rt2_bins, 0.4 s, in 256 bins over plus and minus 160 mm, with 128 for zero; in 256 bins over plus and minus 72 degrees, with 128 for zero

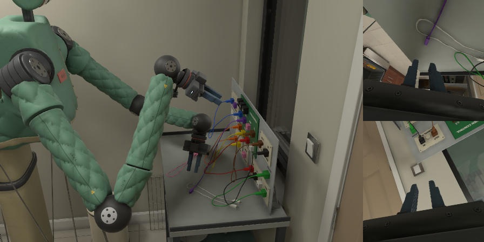R 736 -300 510, 83 -4 -56, 17 97 19, 24. L 667 -125 108, -27 -47 -84, 87 -50 0, 23. Base. Camera 501 -1434 983, 8 90 -44, 99 -10 -2

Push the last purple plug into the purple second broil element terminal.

0 128 128 128 128 128 128 198 131 123 92 128 128 119 201 128 128 128
